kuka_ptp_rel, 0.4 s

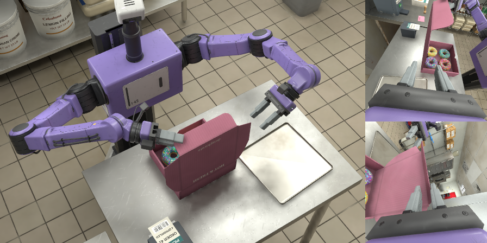R joints 124 64 86 119 88 28 -67, 522 -77 1193, 64 76 -12, 20 -1 98, 25. L joints 117 49 87 64 115 110 -97, 562 211 1143, -1 -82 -57, -100 1 0, 46. Torso joints 618. Base. Camera 1240 -462 2440, -51 28 -81, 51 86 -2

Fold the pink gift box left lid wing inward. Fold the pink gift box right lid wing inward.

R: PTP_REL {A1 3.39, A2 -0.49, A3 2.48, A4 -12.21, A5 16.64, A6 26.93, A7 -11.52}
R: GRIP(32.9)
L: PTP_REL {A1 -0.04, A2 -0.07, A3 -0.03, A4 -0.16, A5 -0.01, A6 0.07, A7 -0.12}
